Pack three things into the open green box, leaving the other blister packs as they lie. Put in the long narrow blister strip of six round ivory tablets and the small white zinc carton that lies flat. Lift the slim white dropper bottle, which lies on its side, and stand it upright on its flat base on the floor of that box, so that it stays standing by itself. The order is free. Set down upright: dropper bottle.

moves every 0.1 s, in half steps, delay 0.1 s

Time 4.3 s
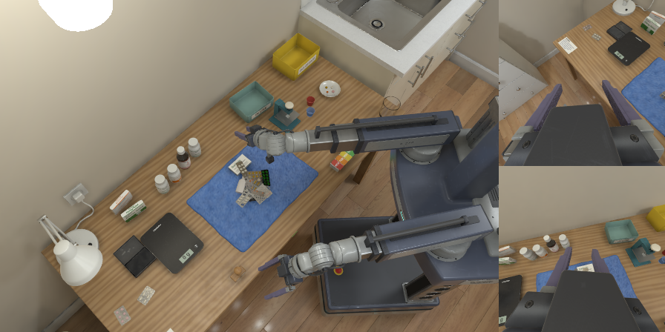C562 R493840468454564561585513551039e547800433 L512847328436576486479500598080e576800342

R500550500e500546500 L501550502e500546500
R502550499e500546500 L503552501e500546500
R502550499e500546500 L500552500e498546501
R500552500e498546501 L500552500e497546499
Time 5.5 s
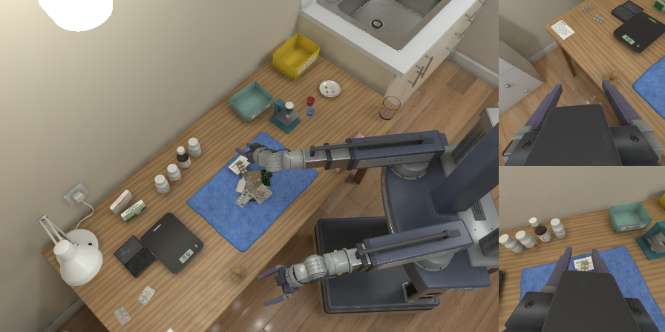C562 R493868468453564561585513551039e547829433 L512876328436575486479500598080e577829342

R503550501e500546500 L501552502e498546501
R502552499e498546501 L500554500e497546499
R500550500e498546501 L500552500e498546501
R500552500e498546501 L500552500e498546501
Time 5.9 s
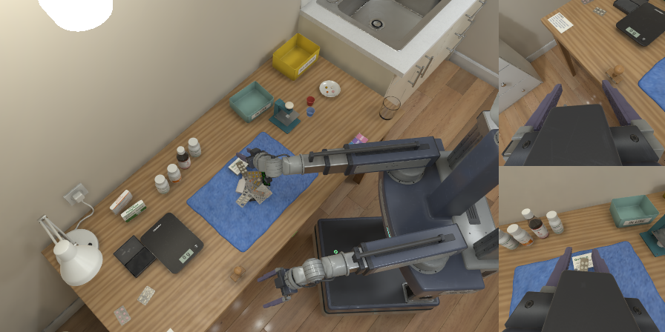C562 R493878468453564561585513551039e547839433 L512886328436576486479500598080e576839342

R500550500e498546501 L501552502e500546500
R500550500e498546501 L500550500e500546500
R500550500e498546501 L500552500e500546500
R500552500e498546501 L500552500e497546499
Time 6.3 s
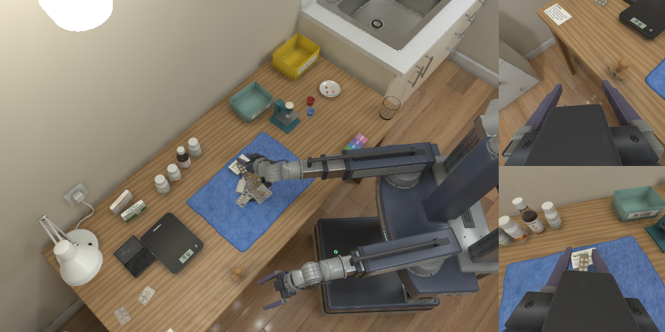C562 R493890468453564561585513551039e547850432 L512897328436575486479500598080e577850342

R500552500e498546501 L502552499e497546499
R501550502e498546501 L502552499e500546500
R503546501e502546499 L500548500e500546500
R502540499e503546497 L500542500e503546501
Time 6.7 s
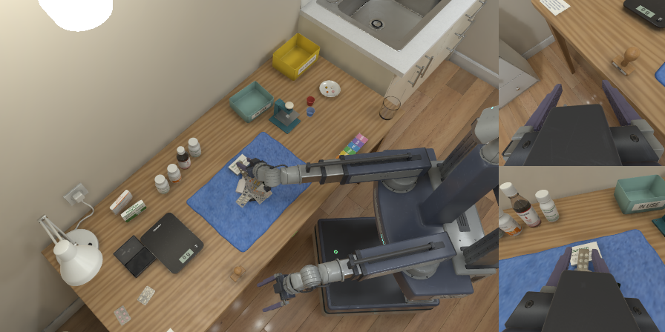C562 R493898468453564561585513551039e547860433 L512906328436575486479500598080e577860342

R500532500e500540496 L501534502e505540502
R500524500e499528498 L501524502e503528501
R500514500e498516501 L500514500e500516500
R500506500e498508501 L500506500e499508498
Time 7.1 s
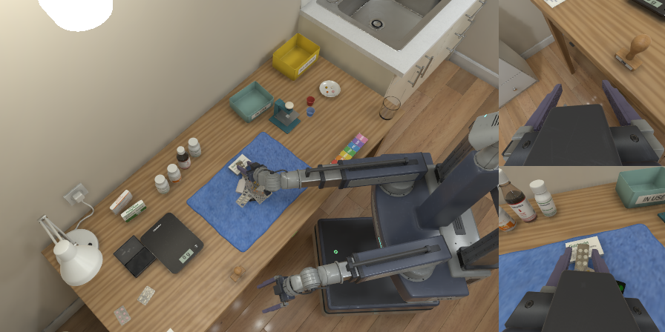C562 R493905468453562562585513551039e548866432 L512912328434574485479500598080e578866343

hold
hold
R500500500
R500504500497502499500
R500508500495502498500
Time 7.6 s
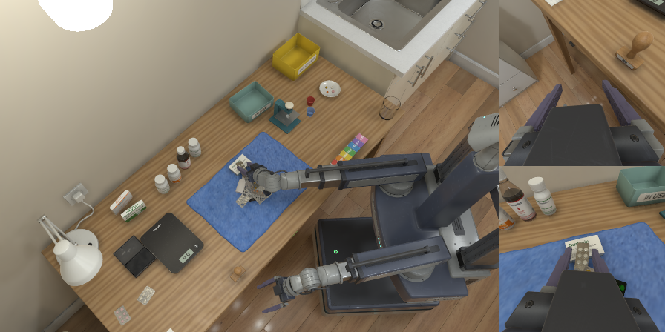C562 R493906468454563562585513550039e547866432 L512913328434574485479500598080e577866343

R500510500494500496500
R502512499494500496500
R502512499493500494500
R500512500493500494500
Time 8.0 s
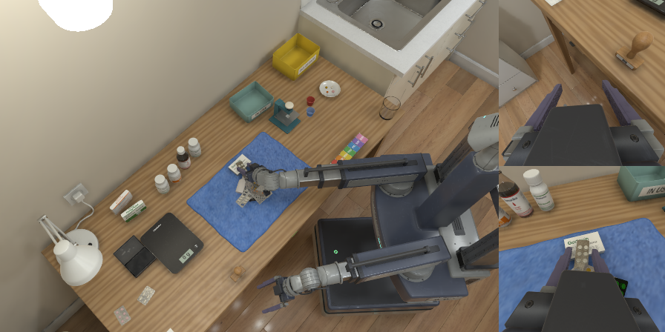C562 R493908468455567559586513550039e546866433 L512913328434574485479500598080e577866343

R500512500493500494500
R500512500492500495500
R500512500492500495500
R500512500492500495500
